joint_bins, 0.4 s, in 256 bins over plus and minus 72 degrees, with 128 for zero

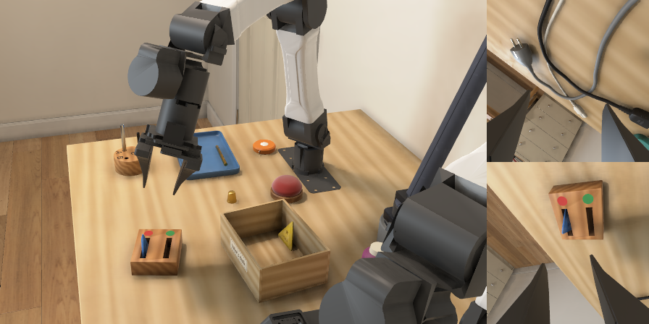R joints 35 13 88 55 91 -41, 406 -99 135, 34 21 -92, -92 28 -27, 45. L joints -22 -17 126 45 64 2, 324 327 113, 53 -25 -81, -19 89 -41, 75. Camera 514 690 613, -26 -83 -49, -96 29 1

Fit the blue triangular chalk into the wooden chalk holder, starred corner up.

128 126 130 126 128 128 153 128 128 128 128 128 128 255
